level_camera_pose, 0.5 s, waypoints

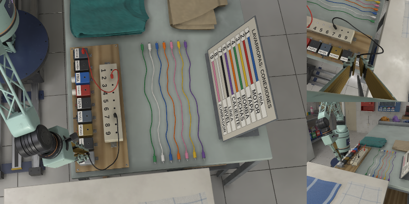R -207 1572 353, 33 94 9, 27 0 -96, 11. Base. Camera 1686, 4 94 34, 100 -4 0
R448893338533594509527500404011 B500500500

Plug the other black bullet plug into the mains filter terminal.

R448900338533594509527499404000
